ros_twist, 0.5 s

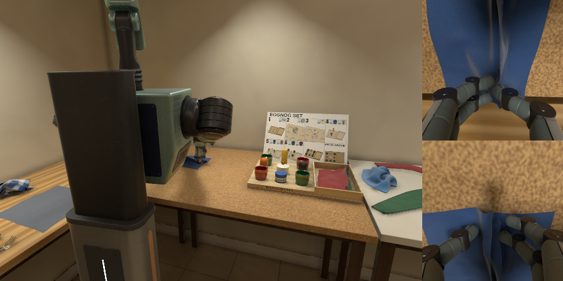R 653 -25 17, -2 3 -100, -99 14 2, 30, tips 0 -27 145, 12 25 147, -12 15 147. L 678 154 59, 1 0 -100, -99 14 -1, 0, tips 0 7 143, 12 -6 145, -12 -6 145. Base. Camera -596 -389 510, 93 23 -28, 23 -97 -2

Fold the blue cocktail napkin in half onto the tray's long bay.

right_twist: {linear: {x: -0.001, y: -0.001, z: 0.000}, angular: {x: 0.00, y: 0.00, z: 0.00}}
right_gripper: {position: 0.010}
right_thumb: {thumb_x: 0.000, thumb_y: 0.028, thumb_z: 0.005}
right_index: {index_x: 0.000, index_y: 0.000, index_z: 0.000}
right_middle: {middle_x: 0.000, middle_y: 0.000, middle_z: 0.000}
left_twist: {linear: {x: 0.000, y: 0.000, z: 0.000}, angular: {x: 0.00, y: 0.00, z: 0.00}}
left_gripper: {position: 0.000}
left_thumb: {thumb_x: 0.000, thumb_y: 0.000, thumb_z: 0.000}
left_index: {index_x: 0.000, index_y: 0.000, index_z: 0.000}
left_middle: {middle_x: 0.000, middle_y: 0.000, middle_z: 0.000}
cmd_vel: {linear: {x: 0.000, y: 0.000}, angular: {z: 0.000}}
